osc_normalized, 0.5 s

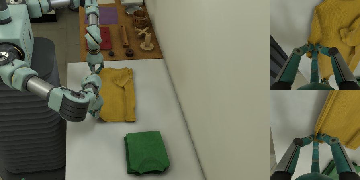R 393 -204 849, 5 8 -100, 97 -26 2, 2, tips 0 -7 148, 10 6 146, -6 6 148. L 412 83 875, 1 0 -100, 97 25 1, 4, tips 0 10 148, 8 -5 148, -8 -7 148. Base. Camera 374 -1165 1995, 15 69 -71, 99 -15 6

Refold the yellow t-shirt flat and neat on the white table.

[0.058, -0.002, 0.038, -0.004, 0.046, 0.025, 0.81, 0.000, 0.000, 0.000, 0.000, 0.000, 0.000, 0.000, 0.000, 0.000, 0.073, 0.017, 0.061, 0.005, 0.014, 0.173, 0.80, 0.000, 0.000, 0.000, 0.000, 0.000, 0.000, 0.000, 0.000, 0.000, 0.000, 0.000, 0.000]
